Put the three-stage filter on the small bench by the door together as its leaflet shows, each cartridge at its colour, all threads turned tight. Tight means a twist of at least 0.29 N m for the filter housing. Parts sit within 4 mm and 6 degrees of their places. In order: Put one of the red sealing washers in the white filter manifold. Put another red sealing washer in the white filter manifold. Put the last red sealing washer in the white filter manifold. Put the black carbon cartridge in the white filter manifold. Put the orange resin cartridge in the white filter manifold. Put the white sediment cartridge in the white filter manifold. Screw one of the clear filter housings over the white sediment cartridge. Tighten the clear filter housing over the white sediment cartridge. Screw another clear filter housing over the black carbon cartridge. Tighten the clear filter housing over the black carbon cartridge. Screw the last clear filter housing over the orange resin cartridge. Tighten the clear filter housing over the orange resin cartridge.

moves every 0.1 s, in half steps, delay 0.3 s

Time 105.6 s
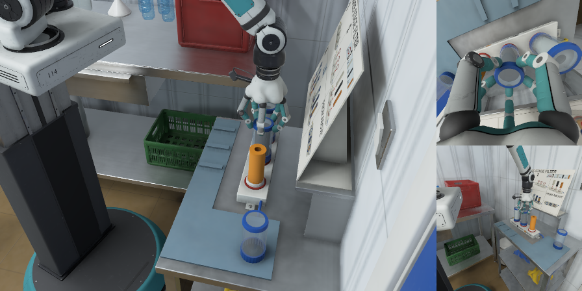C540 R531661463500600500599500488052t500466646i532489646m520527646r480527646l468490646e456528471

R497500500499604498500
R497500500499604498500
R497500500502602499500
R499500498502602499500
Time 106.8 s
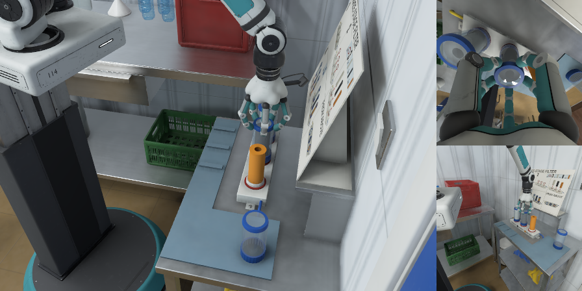C540 R531661463500600500421500438052t500466646i532489646m520527646r480527646l468489646e456529471

R497500500499530498500
hold
hold
R499498498500498500500t500511496i489503496m492488495r508488495l512502497
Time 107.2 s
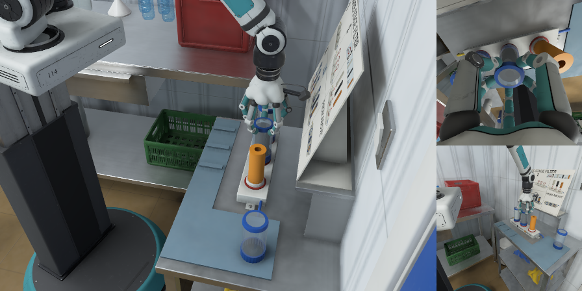C540 R531661463501600500401501485052t500466646i532489646m520527646r480527646l468489646e456528471

R496498498500496500500t500505498i495502498m496495498r504495498l505501498
R496498498500494500500t500499500i500499500m501500500r501500500l500501500
R497498500500494500500r500501500l499500500
R497498500500490500500i501500500m501500500r500501500
R497498500500480500500t500499500i501500500m501500500r500501500l499500500
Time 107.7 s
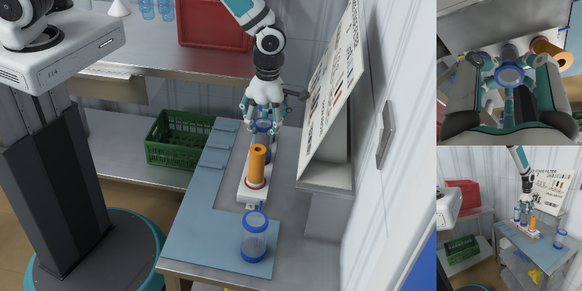C540 R531661463501600500401501484053t500465646i533489646m520528646r479527646l467488646e456528471

R497498500500460500500t500498500i502499500m501501500r499502500l498500500
R497498500500442500500t500495500i505498500m503504500r497505500l495499500
R497498500500422500500m504505500
R497498500500406500500m503504500r498503500
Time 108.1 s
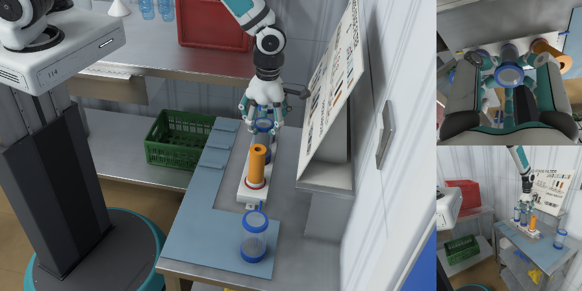C540 R531661463500600500403500476056t500464646i534489646m521529646r478529646l466488646e456528471

R497498500500400500500i502500500m501502500
R497498500500400500500r500501500
R497498500500400500500
R498498497500400500500
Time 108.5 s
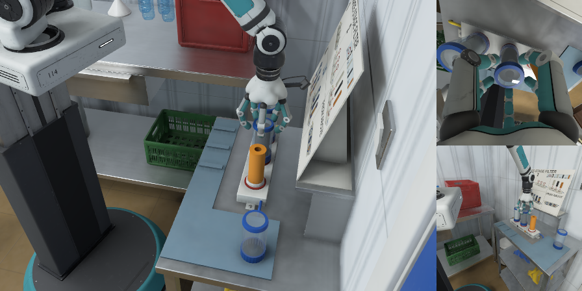C540 R531661463500600500439500421066t500459647i539487646m525534646r475533646l461487646e456529471

R498496497500398500500
R497496500500398500500
R497498500500400500500
R497498500500400500500
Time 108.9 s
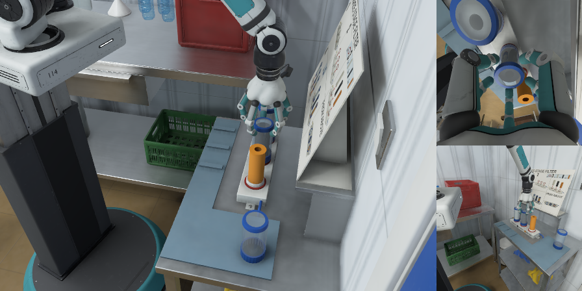C540 R531661463500600500512500401067t500459646i540487646m524534646r476534646l461487646e456529471

R497498500500400500500
R497498500500400500500
R497498500500400500500
R497498500500398500500
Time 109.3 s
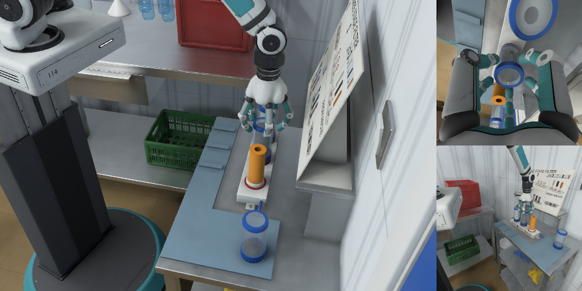C540 R531661463500600500578500437067t500459646i540487646m524534646r476534646l461487646e456529471

R497498500500398500500
R497498500500400500500
R497498500500400500500
R496498498500400500500
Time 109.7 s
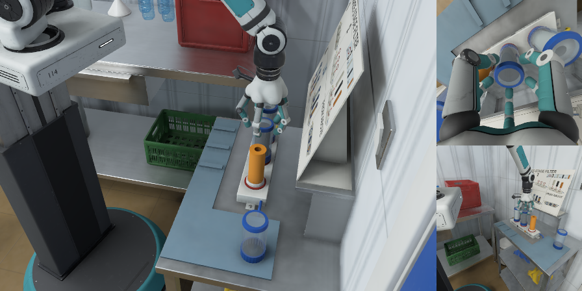C540 R531661463500600500599500510067t500459646i540487646m524534646r476534646l461487646e456529471

R496498498500400500500
R497496500500400500500
R497496500500400500500
R497498500500398500500
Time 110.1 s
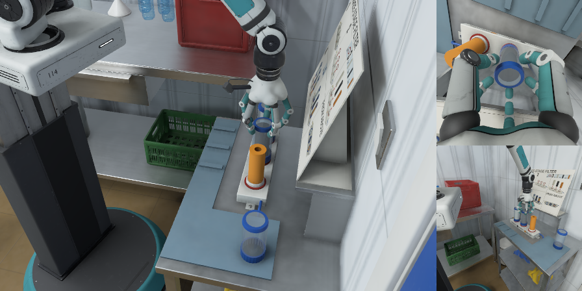C540 R531661462500600500564500576067t500459646i540487646m524534646r476534646l461487646e456529471

R497498500500398500500
R497498500500400500500
R497498500499400498500
R497498500499400498500
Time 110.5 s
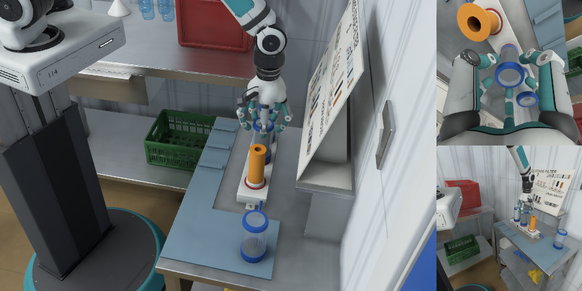C540 R531661463500600500492500600067t500459646i540487646m524534646r476534646l461487646e456529471

R497498500500400500500
R497498500500406500500
R497498500500442500500
R497496500500480500500
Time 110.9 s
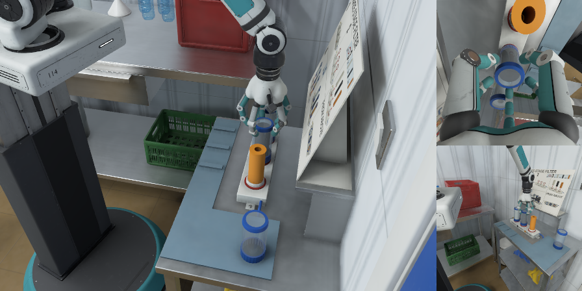C540 R531661463500600499425501566067t500459646i540487646m524534646r476534646l461487646e456529471

hold
R496498498
hold
hold
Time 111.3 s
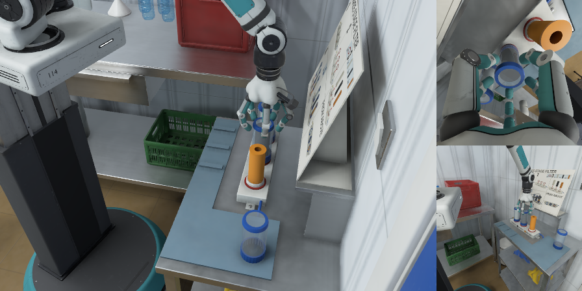C540 R531661463500600500406500535067t500459646i540487646m524534646r476534646l461487646e456529471

hold
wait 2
R494496499500502500500t500503500i497501500m498497500r502497500l503501500
R496496498500506500500t500507500i494502500m496494500r504495500l506502500
R497498500502510499500t500510500i491503500m494492500r506492500l509503500
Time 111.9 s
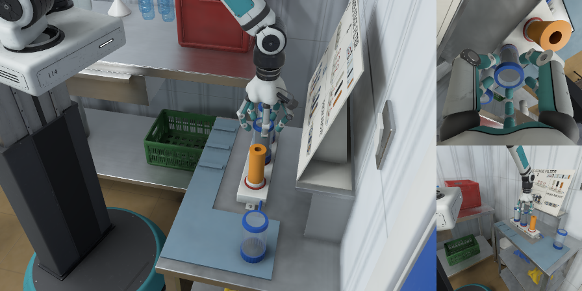C540 R531661463500600500407500536067t500459646i540487646m524534646r476534646l461487646e456528471

R497498500502516499500t500501500i498501500m499498500r501498500l502501500
R497498500500536500500t500504498i494502498m496495498r504494498l507502498
R497498500500558500500t500508496i490503495m493491495r506490495l511503495
R497498500500580500500t500510496i488504495m492490495r507489495l514503495
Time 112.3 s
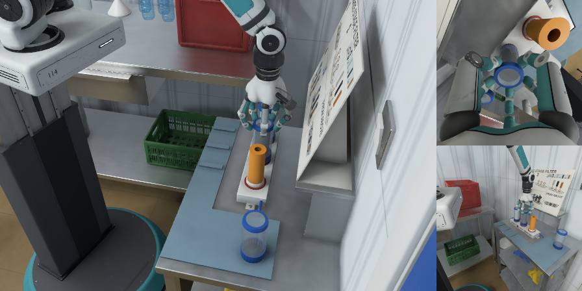C540 R531661463500600500409500541055t500465647i534489647m521529647r479529647l466489647e456528471

R497498500500594500500
R497496500500600500500l512503496
R496496498500602500500
R496496498500602500500
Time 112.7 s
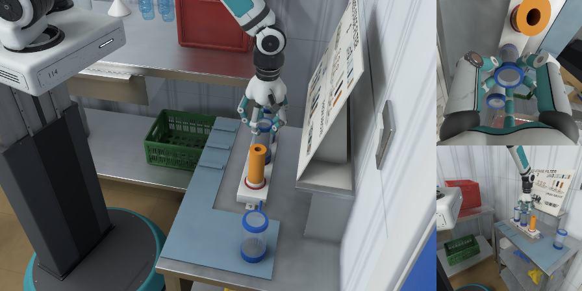C540 R531661463500600500440500580053t500466646i532489645m520528646r480528646l467490646e456528471

R496496498500600500500
R496496498500600500500
R496496498500602500500
R496496498500602500500
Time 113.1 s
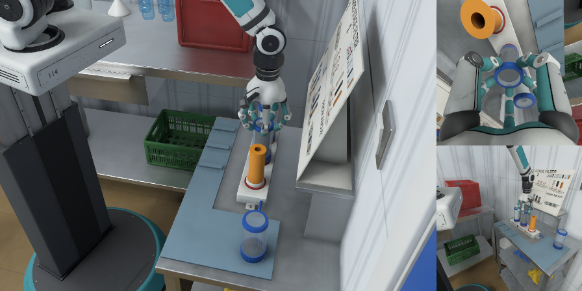C540 R531661463500600500513500599053t500466646i532489645m520528646r480528646l467490646e456528471

R496496498500602500500
R496496498500602500500
R496496498500600500500r506489496l512501496
R496496498502600499500
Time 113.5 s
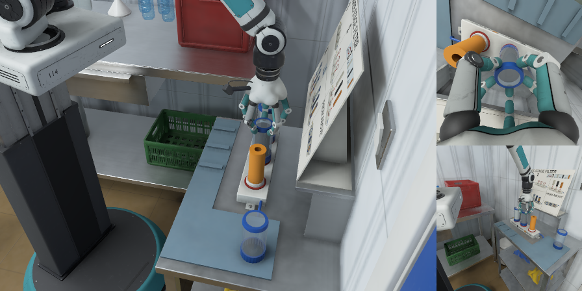C540 R531661463500600500584500554053t500466646i532490645m520528646r480529646l467490646e456528471

R496496498502602499500
R496496498500602500500
R496496498500602500500
R496496498500602500500
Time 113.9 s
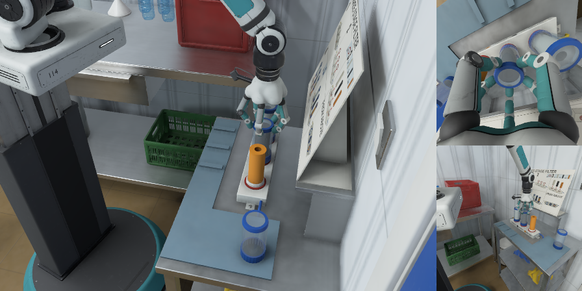C540 R531661463500600500599500489053t500466646i532490645m520528646r480528646l467490646e456528471

R496496498500600500500
R496496498500600500500
R496496498500602500500
R496496498500602500500
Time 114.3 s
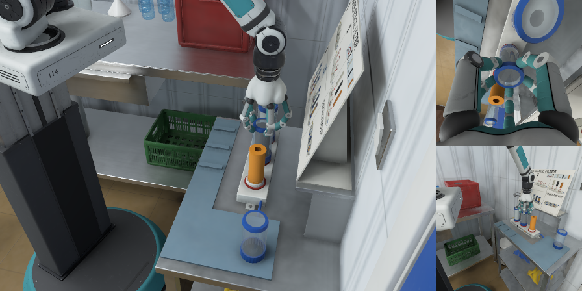C540 R531662463500600500556500417053t500466646i533489645m520528646r480528646l467489646e456529471

R496496498502602499500
R496498498499602498500
R496496498500600500500
R494496499500600500500
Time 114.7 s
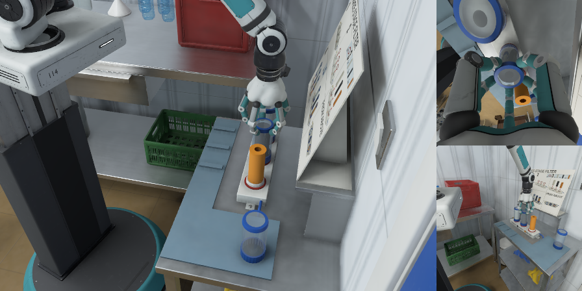C540 R531662463500600500491500400052t500466646i532489645m520528646r480528646l467489646e457529471

R496498498500602500500
R497498500500602500500
R497496500500594500500
R497496500499558498500
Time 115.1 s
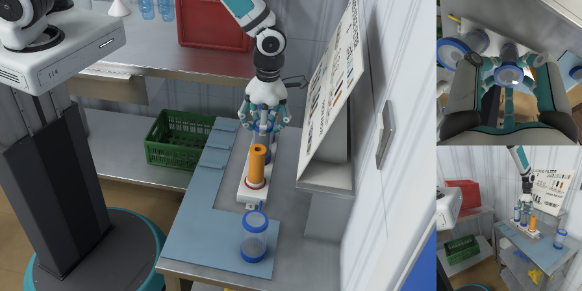C540 R531662463500600500418500443052t500465646i532489645m520527646r480527646l467489646e456529471

R497496500499520498500
hold
hold
hold
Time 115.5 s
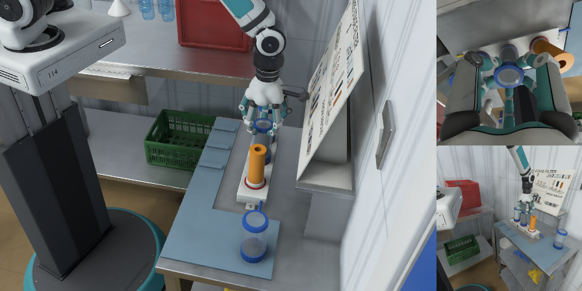C540 R531662463500600500401500485052t500465646i532489645m520527646r480527646l467489646e456529471

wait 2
R497494500
hold
Ri490503497m494491496l513503495
hold
R497494500500500500500t500506498i492502498m495493497r504492497l510502497
Rt500502499i497501499m498498499r502497499l503501499
R497496500500498500500t500499500i500500499m500501500r500501500l499500500
R497496500500496500500i501500500r500501500
R497496500500494500500t500499500m500501500r500501500l499500500
R497496500500488500500t500499500i501500500m501500500r500501500l499500500
R497496500500480500500t500497500i503499500m502502500r498502500l497499500
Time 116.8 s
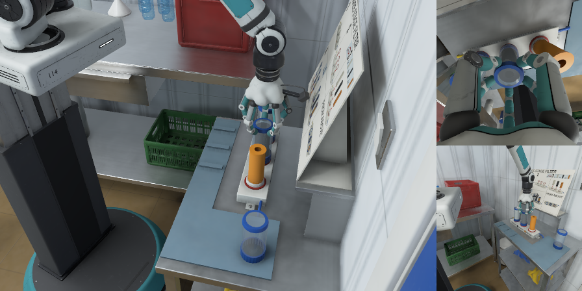C540 R531662463500600500401500484055t500464646i534489646m521529646r479529646l466488646e456529471

R497498500500462500500t500497500m503503500r498503500
R497498500500442500500l497499500
R496498498500422500500t500498500i502499500r498502500
R496498498500408500500i502499500m501501500r499502500l498500500
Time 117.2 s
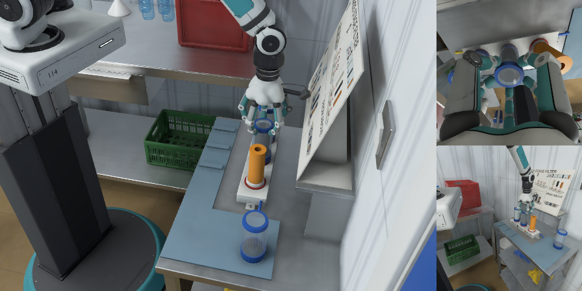C540 R531661463500600500404500471059t500462646i535489646m522530646r478530646l464488646e456529471

R497498500500402500500m501501500
R497498500500400500500t500499500
R497498500500398500500i501500500l499500500
R497498500500398500500
